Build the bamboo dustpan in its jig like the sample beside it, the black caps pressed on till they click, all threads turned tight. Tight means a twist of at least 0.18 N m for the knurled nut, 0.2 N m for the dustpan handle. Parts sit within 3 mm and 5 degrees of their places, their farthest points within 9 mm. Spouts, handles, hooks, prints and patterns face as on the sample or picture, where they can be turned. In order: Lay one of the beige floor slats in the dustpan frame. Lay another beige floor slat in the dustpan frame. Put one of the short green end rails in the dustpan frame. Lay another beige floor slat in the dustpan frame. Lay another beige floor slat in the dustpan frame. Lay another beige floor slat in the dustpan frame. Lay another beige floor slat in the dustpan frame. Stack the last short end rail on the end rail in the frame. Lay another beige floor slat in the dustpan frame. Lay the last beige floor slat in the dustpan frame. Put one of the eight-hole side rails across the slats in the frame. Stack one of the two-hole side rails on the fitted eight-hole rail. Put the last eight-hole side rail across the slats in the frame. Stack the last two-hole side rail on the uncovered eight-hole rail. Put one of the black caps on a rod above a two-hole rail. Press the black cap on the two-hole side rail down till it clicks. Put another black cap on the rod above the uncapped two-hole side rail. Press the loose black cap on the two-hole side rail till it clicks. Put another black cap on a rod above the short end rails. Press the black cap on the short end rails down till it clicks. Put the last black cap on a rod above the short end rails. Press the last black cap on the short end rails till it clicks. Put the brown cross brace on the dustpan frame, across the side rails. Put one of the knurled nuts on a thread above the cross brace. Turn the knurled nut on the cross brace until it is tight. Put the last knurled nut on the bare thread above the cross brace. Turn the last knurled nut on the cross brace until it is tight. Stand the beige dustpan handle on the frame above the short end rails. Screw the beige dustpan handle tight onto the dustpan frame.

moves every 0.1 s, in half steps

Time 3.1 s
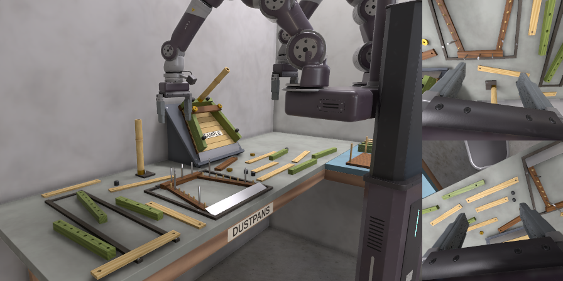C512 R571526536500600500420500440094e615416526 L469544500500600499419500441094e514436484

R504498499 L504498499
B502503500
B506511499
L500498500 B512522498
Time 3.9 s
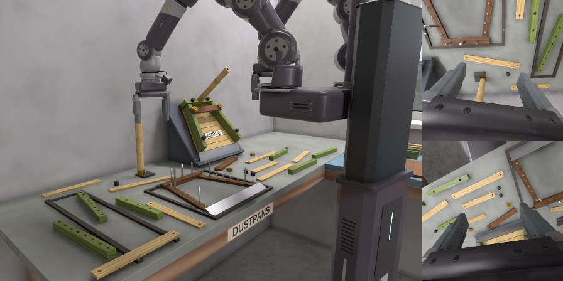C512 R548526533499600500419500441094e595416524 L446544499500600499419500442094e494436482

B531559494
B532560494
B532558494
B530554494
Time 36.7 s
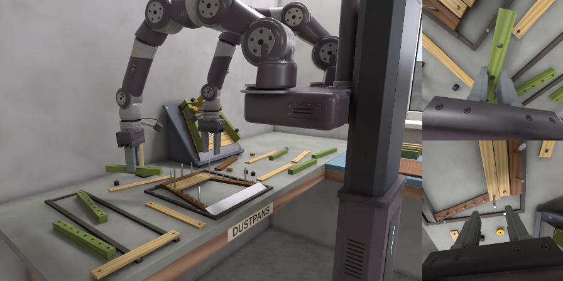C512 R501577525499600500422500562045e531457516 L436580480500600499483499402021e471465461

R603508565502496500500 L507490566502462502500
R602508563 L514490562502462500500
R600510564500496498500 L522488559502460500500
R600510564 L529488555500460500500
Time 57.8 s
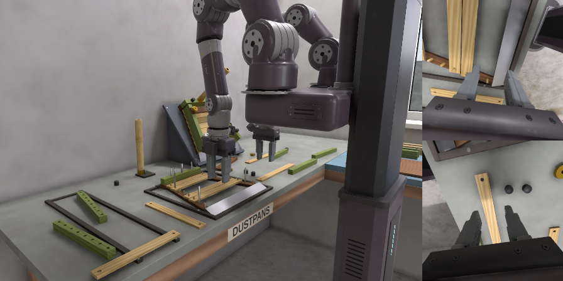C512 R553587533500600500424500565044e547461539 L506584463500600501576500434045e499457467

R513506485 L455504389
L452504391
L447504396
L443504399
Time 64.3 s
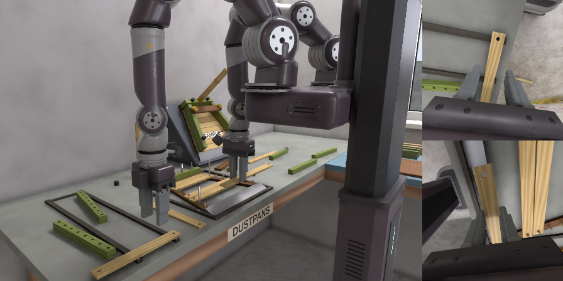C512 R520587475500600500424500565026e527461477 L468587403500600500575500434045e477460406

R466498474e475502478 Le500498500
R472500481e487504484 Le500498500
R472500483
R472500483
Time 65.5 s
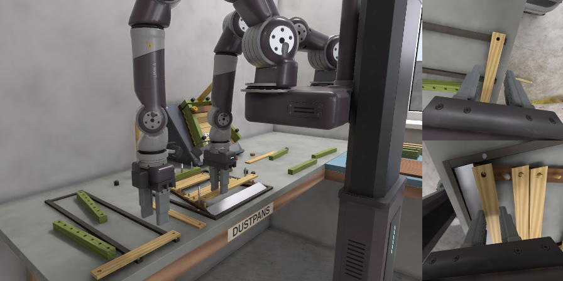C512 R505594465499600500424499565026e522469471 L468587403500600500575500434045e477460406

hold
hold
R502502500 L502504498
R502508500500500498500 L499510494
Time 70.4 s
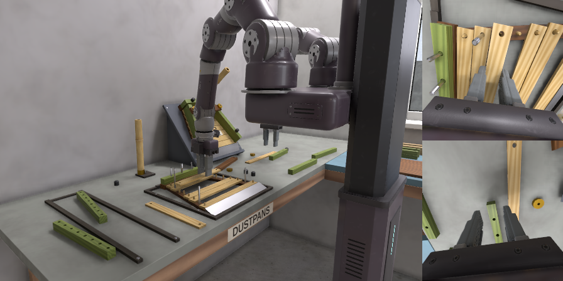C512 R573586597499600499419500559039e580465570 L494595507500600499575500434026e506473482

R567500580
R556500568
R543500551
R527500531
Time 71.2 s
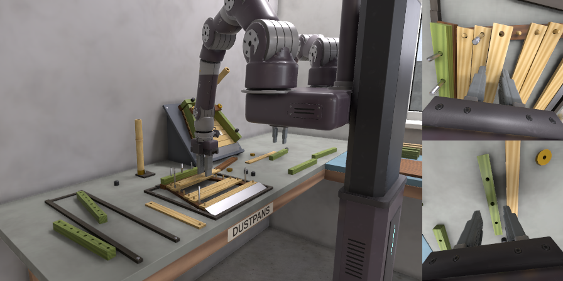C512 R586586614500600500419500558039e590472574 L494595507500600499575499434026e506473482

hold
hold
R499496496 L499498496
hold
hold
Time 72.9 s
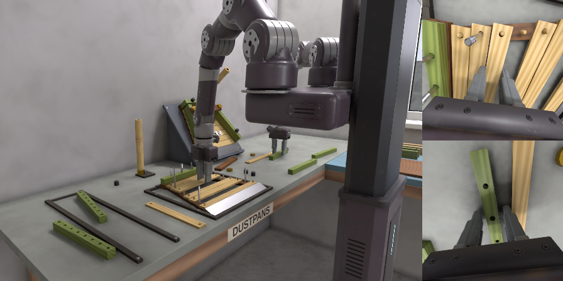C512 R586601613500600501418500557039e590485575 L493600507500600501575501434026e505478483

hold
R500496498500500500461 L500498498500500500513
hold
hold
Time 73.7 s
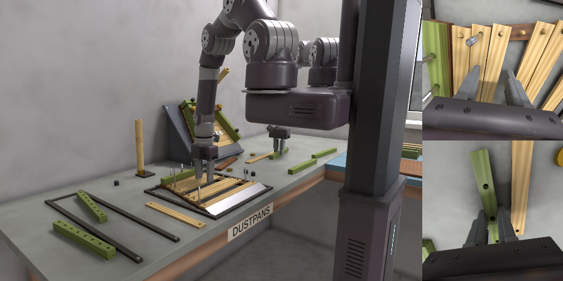C512 R586600614500600501418500557021e590484575 L493599507500600500575501434045e506477483

R485452485500502500500 L490460482500510500500
R467440468498502500500 L481452467500520500500
R445444450 L473462454500530500500
R426460435498502500500 L467480445500536500500
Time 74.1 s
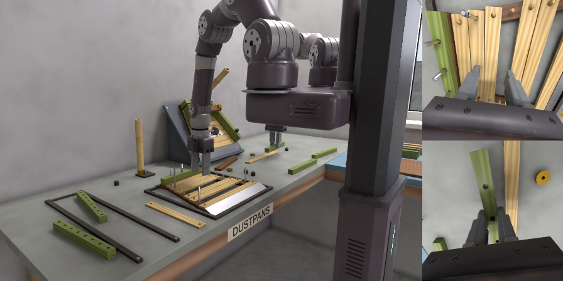C512 R578590606500600501419500558021e585472573 L489591500500600501564501423045e503469478

R416474427 L466492442500538500500
R414480425 L468496443498538500500
R416484425500502500500 L472496442498538500500
R416486425 L476498442498538500500
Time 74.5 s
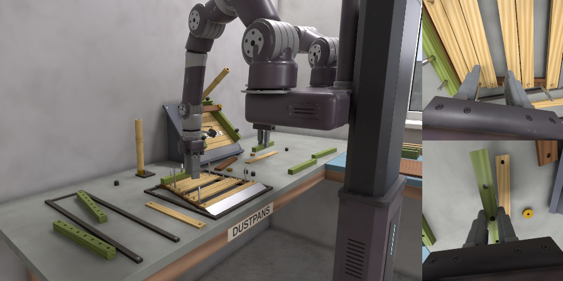C512 R560586591501600501420500559021e571464568 L483590488500600500540500408045e498466472

R414486425498502500500 L478498441500538500500
R413484423498502500500 L480496439500538500500
R414484425 L482496438500538500500
R414486425500502502500 L486498440498538500500
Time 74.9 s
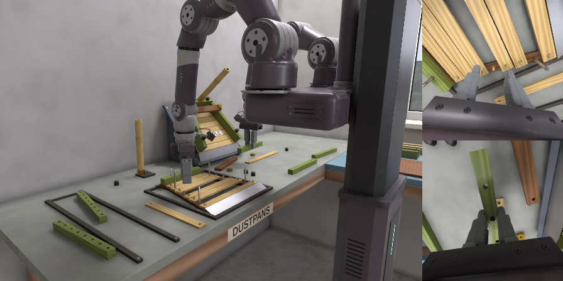C512 R542583576501600501420500560021e557460559 L479590476501600501514501401045e493465464

R414486425 L490498441498538502500
R414486425498502500500 L494498440500538502500
R414486425498502500500 L498496437500538500500
R414486425 L500496437500538500500
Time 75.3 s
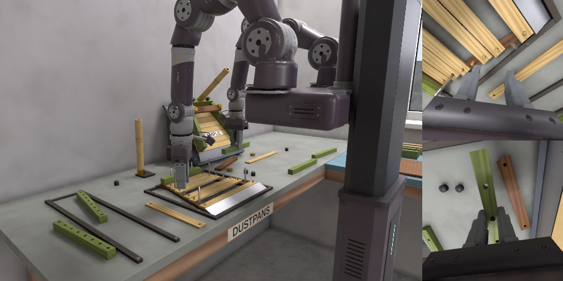C512 R524581561501600500421500562021e543458547 L478589464500600501487501401045e490463457

R414484425500502502500 L502498436500540500500
R414484427500504502500 L504498438498540500500
R412486428e472500463 L510498437498538500500e498496458
R412486428e457506439 L512498436500538500500e505498454
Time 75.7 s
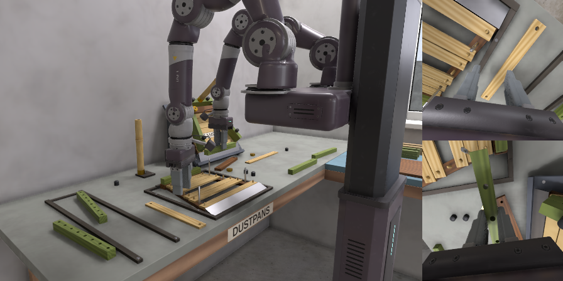C512 R507578546500600500422500563021e533457533 L479589451500600500460500408045e489463447

R412486428500502500500e459508437 L514498438500538500500e510498449
R414486425 L515496440500536500500e507498454
R414488425 L514498448500530500500
R412486428498502502500 L512498457500524500500
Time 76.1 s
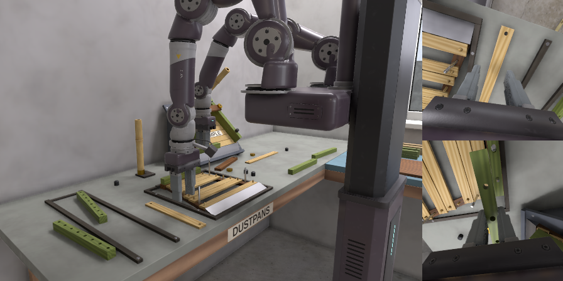C512 R491575532501600501423500564021e526459520 L481589441500600500441501419045e492462437

R415490429 L509498472500518500500
R419498432498502502500 L507498482500512500500
R434512444
R449522459500502502500 L505498497
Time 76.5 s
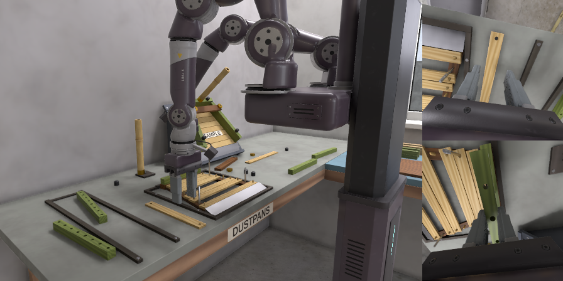C512 R474576518501600500424500565021e521466510 L482589437501600500434501425045e493462434

R471526477 Le492500502
R488522490
R498512498
hold
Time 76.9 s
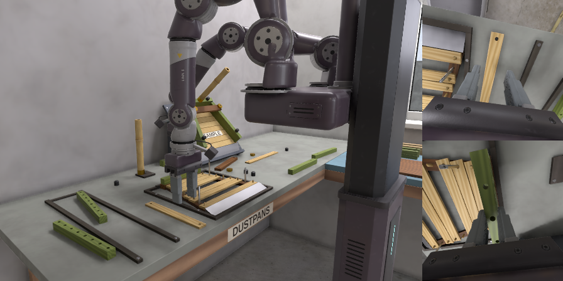C512 R471580515500600500424500565021e519473508 L482589437501600500434501425045e493462434

R502498500
hold
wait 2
R504498501 L502498502
R505498503 L505498503
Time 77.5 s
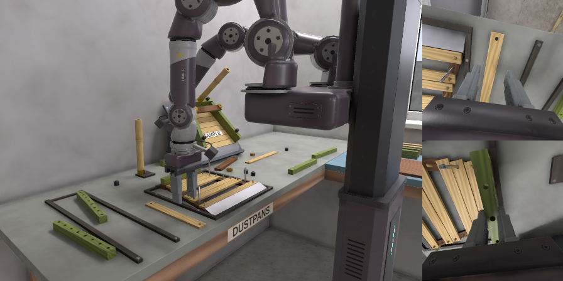C512 R471580515500600500424500565021e519473508 L482589437501600500434501425045e493462434

hold
hold
hold
R502506500500500502500 L498506502
R502512500501498504500 L495516505
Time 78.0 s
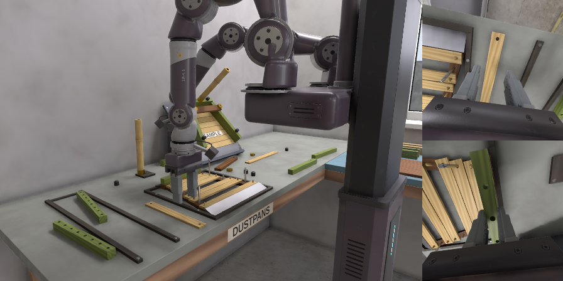C512 R471581516500600501424499565021e519473508 L482589437501600500434501425045e492463435

R502516500 L490534510500500502500
R502518500 L486548513
R502530500 L492552510
R502538502 L497546505
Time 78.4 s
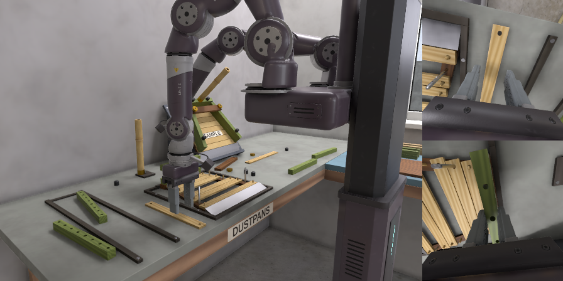C512 R471585516499600501424498565021e518477508 L479598439500600500434500425045e490472436

R504536501 L502534502
R504524499 L502520500
R504510499
L502500500
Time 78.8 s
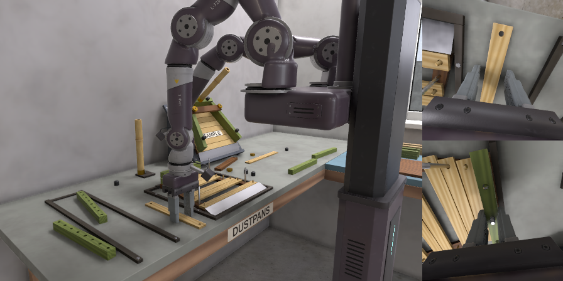C512 R471591516499600501424498565021e518482508 L479604439500600500434500425045e490477436

hold
hold
R502498500500500500512 L502498502500500500460
L504498499500500500460
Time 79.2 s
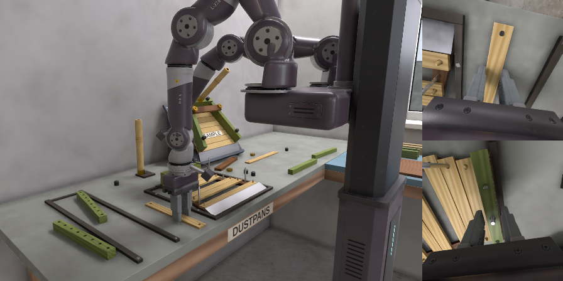C512 R471591516499600501424498565033e518482508 L479604439500600500434500425026e490477436

L504498499500500500474
hold
R502492502 L502492502
R502478502 L502478500
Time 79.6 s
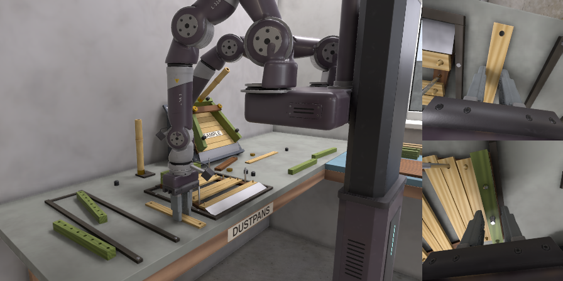C512 R471590516499600501424498565033e518482508 L480603439500600500434500425026e490477436

R512462510500500500512 L502454500
R531446524500500498500 L502426500
R554448546e509458515 L504402501498502500500e480404510
R574464567e516472521 L505388505498504500500e476388513
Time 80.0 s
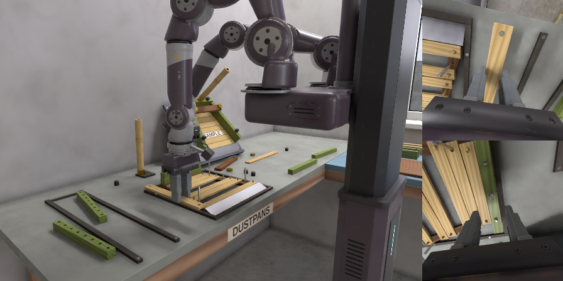C512 R478581522500600501424499565045e520471512 L479587439499600500433500425026e490463437

R587482579e528480527 L507398517500512498500e487398519
R592492582498500500500 L508420531500526498500
R592496582 L510450541500536498500
R592500582 L511482545500540500500
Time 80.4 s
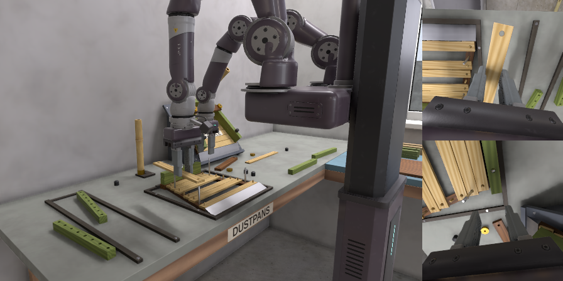C512 R496580539499600500424499565045e529464523 L481573446500600500420500440026e491446441

R589498580 L509502545500540500500
R589500580 L509512545500540500500
R589500580 L511514545500542500500
R590500582 L511514545500540502500
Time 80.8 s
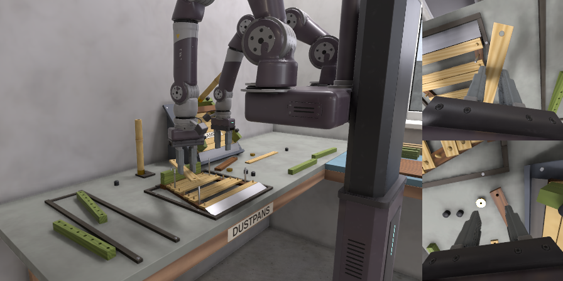C512 R513580556499600500424499565045e538461536 L482576455500600499406500466026e492449448

R590500582 L511512545500540502500
R589500580 L511512545502540500500
R587498580 L511514545502540500500
R588498582 L511514543502540500500
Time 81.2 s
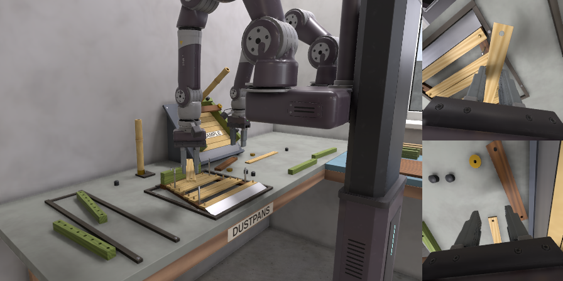C512 R532580573499600500424499565045e550460548 L484579465500600500400500494026e493452456

R588502582500502500500 L509514543500540500500
R587506580 L509512545500540500500
R577514570 L511512545502540500500
R562526557 L511512543502540502500
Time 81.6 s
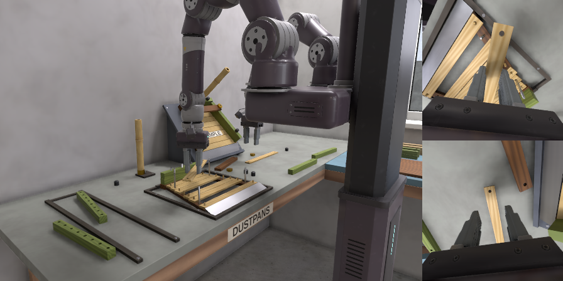C512 R548583589499600499424499565045e563463559 L486582474500600500403500523026e495455464

R542532537 L509514543502540502500
R522528518504500499500 L509514543500540500500
R507518507 L509514543500540500500
L508518541502540500500
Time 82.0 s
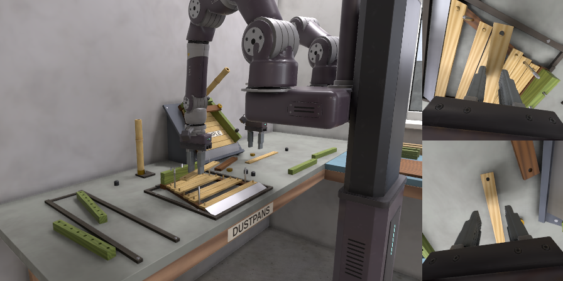C512 R552588593499600501424499565045e567469563 L487585484500600499413500550026e498459470

R500500498 L507526537502536500500
L506536531502528500500
L506538521502520500500
L504532509
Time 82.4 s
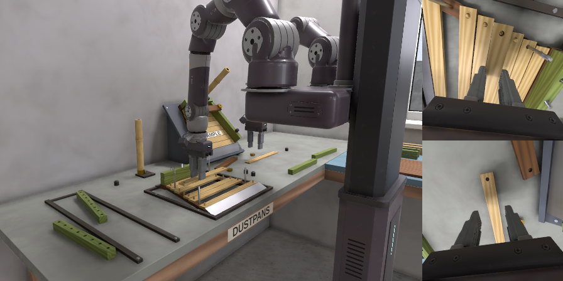C512 R552588593499600501424499565045e566469563 L489593490500600500424500565026e499466475

L500520500500504500500
hold
L500500498
hold
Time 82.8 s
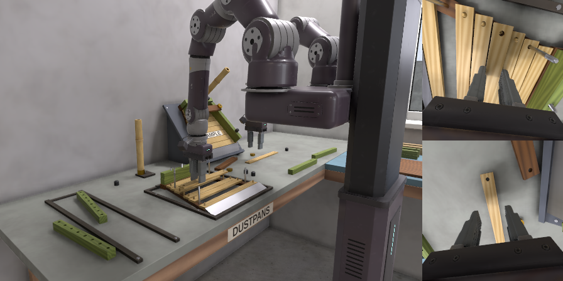C512 R552588593499600501424499565045e566469563 L489595490500600500425500566026e498469476

hold
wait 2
R499498496 L499498496
hold
R499498496 L499498496
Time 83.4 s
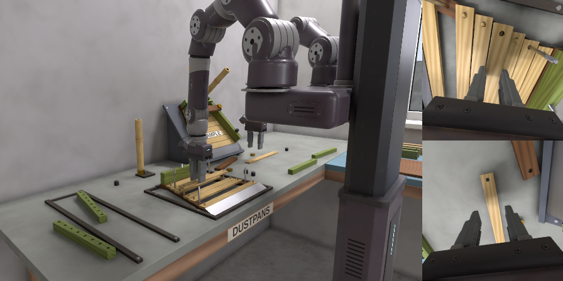C512 R552588593499600501424499565045e566469562 L488595490500600500425500566026e498469476

hold
hold
R504504501 L500506498502498502500
R507516505 L502512500
R512534510500500498500 L502516500
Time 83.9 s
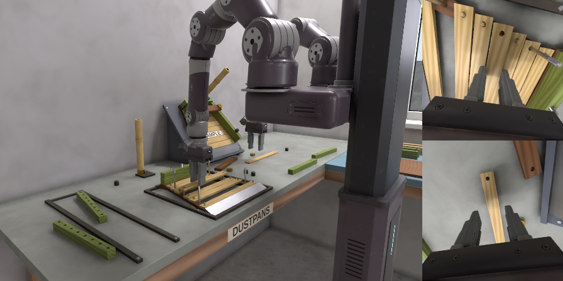C512 R553591593499600501424499565045e567471563 L488596490500600501424499565026e498470476

R513546514 L502516500
R510550510 L500516498
R505546503500500500500 L500514498
R502534498 L500508498
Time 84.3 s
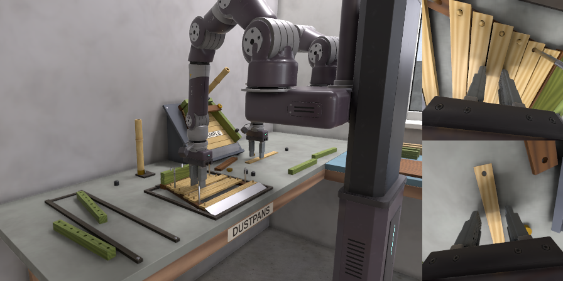C512 R554601596500600500424500565045e567481565 L488600490500600500424499565026e498474477

R499520496
R500508498
hold
hold
hold
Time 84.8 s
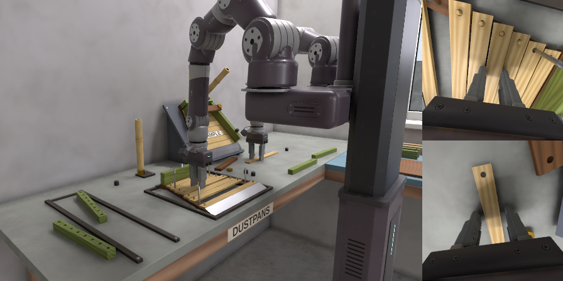C512 R554603596500600500424500565045e567484566 L488600490500600501424499565026e497474477

R500498498500500500460 L502500498500500500513
R500498498500500500460
R502498498500500500473 L500498498
hold
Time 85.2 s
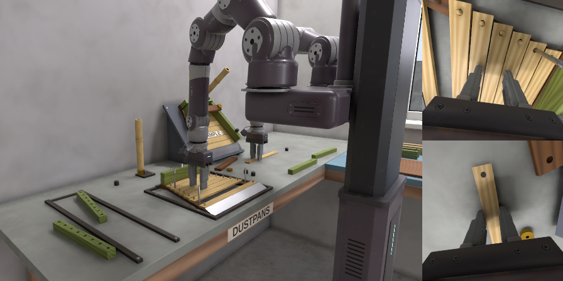C512 R554603596500600500424500565026e567484566 L489600490500600500424499565039e498474477

R502490498 L499492496
R500478498 L501480496
R493458485 L493464483500494500500
R484442462 L478452460500484500500
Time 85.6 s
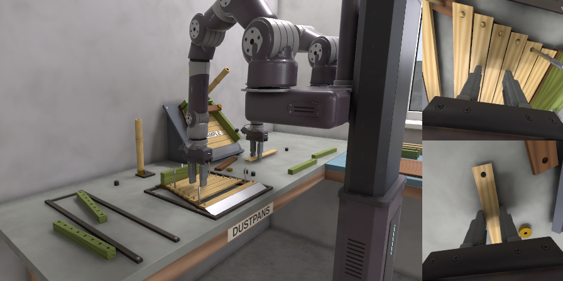C512 R554599595500600500424500565026e567480565 L488596489499600501423499564039e497470476

R473440436 L458456433500474500500
R462452412 L446472413500466500500
R457468394 L437488407500460500500
R453478389 L433494411500458498500
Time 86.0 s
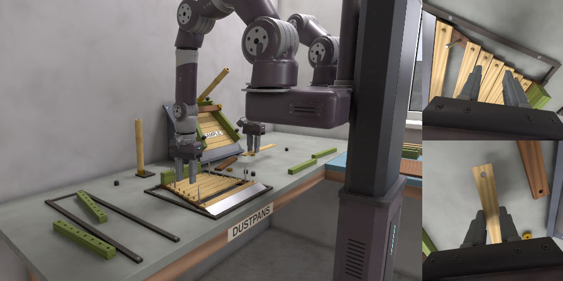C512 R547589579500600501424500565026e560467557 L478590473499600501411499546039e489464464

R453484389 L429496420500458500500
R454484391 L425496431498460500500
R456484391 L423496440498460500500
R454484391 L419496451498460500500
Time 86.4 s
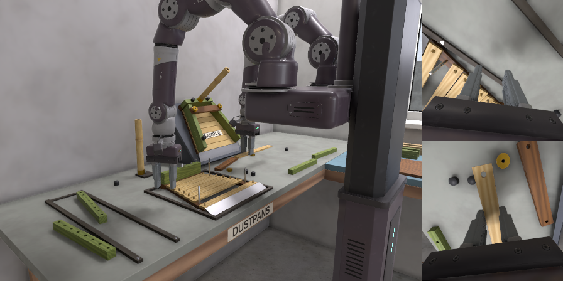C512 R537586556500600501424500565026e549461545 L463589459500600501402500518039e479464451

R453486389 L415496462500460500500
R453486389500498500500 L413496471500458502500
R456486391 L411496481498458502500
R454484393 L408496490498460500500
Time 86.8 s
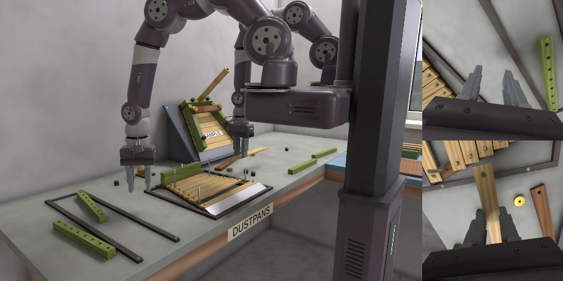C512 R528584534500600500424500565026e539458528 L445589453500600501401500489039e472467444

R454484391 L404494499500460500500
R454484391 L402494507500460502500
R454484391 L401494516500460502500
R454486391 L403494523500462502500
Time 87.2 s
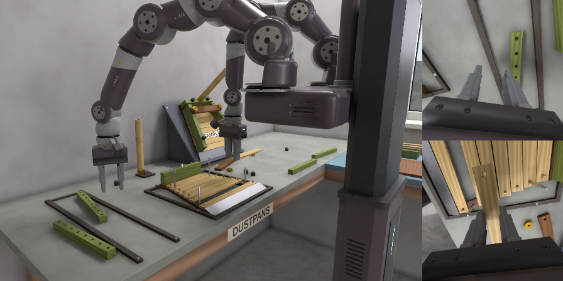C512 R518580511500600501424500565026e532455508 L424588454500600500408500461039e465475443

R454486391 L409494526500464502500
R456486392 L422496526500470502500
R454486393 L439496522500478502500
R456490392 L461496518498486502500
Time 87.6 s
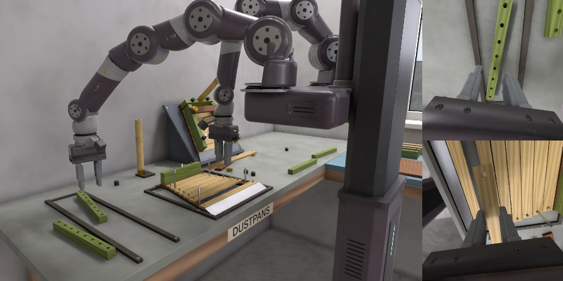C512 R508578489500600501424500565026e530454491 L407588458500600500419500441039e460487444

R460500402 L482496510498492500500
R468516419 L495498505
R479526445 L500498502
R488526472498500502500
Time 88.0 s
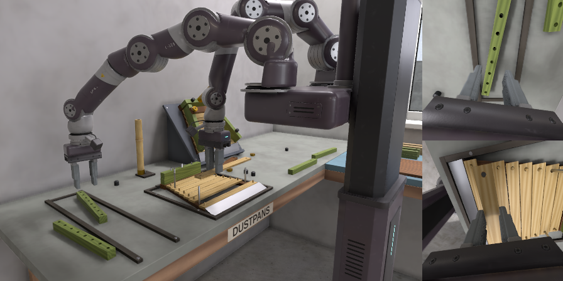C512 R501580472500600500424500565026e529459479 L404588459500600499421500438039e460491445

R496518489
R502508498
hold
hold
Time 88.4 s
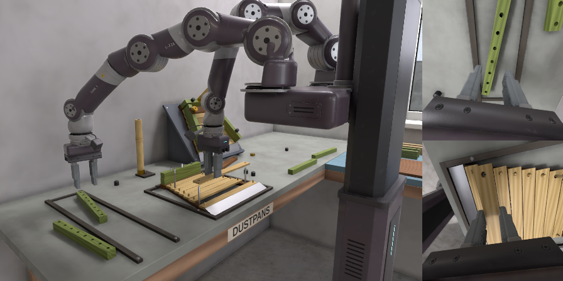C512 R501583471499600500424500565026e528462478 L404588460500600499421499439039e460491445

hold
hold
R504498501 L506496501
hold
L504496501
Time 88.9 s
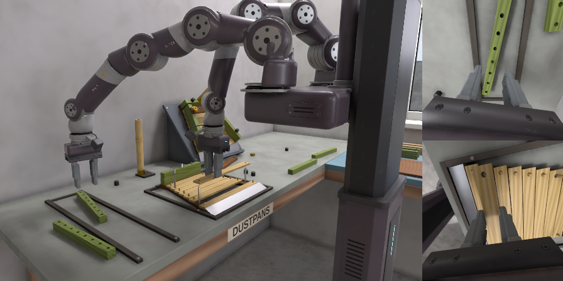C512 R501583471499600500424500565026e528461478 L405587460500600499421499439039e460490445

hold
hold
R502506502 L507504496
R502514502 L512514489
R502518502 L517532482
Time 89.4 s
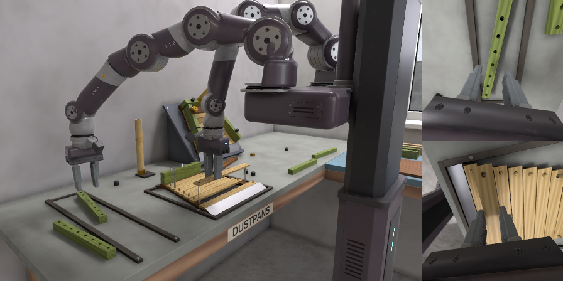C512 R501585471500600500424500565026e527463478 L406590458500600499421499439039e460490445

R502518500 L518546480
R502526500 L516552487
R502538500500500502500 L509548494
R504548501 L504534497
